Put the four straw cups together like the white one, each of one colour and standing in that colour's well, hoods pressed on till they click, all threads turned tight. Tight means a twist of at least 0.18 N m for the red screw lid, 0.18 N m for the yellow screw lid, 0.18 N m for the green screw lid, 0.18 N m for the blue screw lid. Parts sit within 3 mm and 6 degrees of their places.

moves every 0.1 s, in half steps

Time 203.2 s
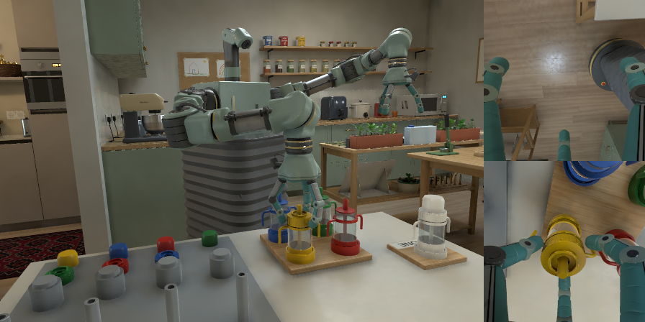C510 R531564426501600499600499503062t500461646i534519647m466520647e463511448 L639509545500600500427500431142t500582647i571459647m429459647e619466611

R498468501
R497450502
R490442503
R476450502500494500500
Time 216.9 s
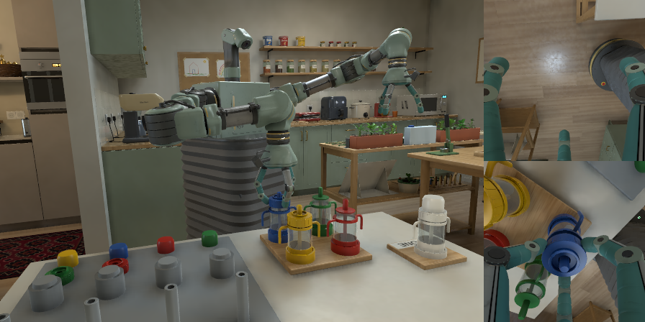C510 R522562455500600499477501597049t500468645i529515646m472516646e453510447 L639509545500600500427500431142t500582647i571459647m429459647e619467611

R497508502502628499500
R497508502502628499500
R497508502502628499500
R497508502501628502500e505522504
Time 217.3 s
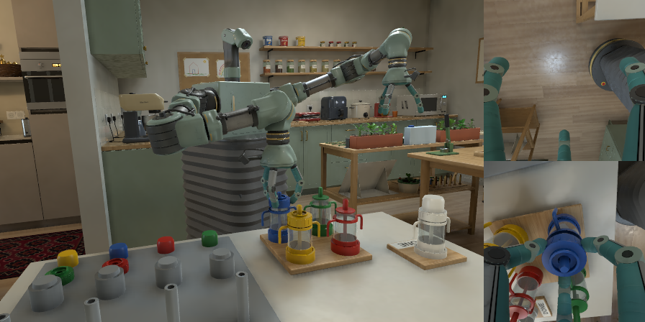C510 R522562455501600499551500586049t500468645i528515646m472516646e453516448 L639509545500600500427500431142t500582647i571459647m429459647e619467611

R497508502501628502500e504512502
R497508502500626500500e503504501
R497508502500626500500e502516503
R497508502500620500500
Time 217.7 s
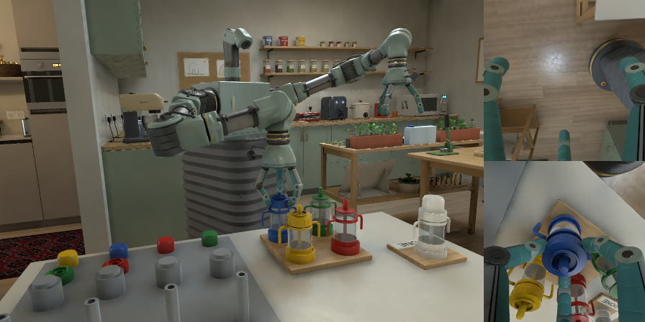C510 R522562455500600499596500526049t500468645i528515646m472517646e453516448 L639509545500600500427500431142t500582647i571459647m429459647e619467611

R497506502502586499500
hold
R497506502
hold
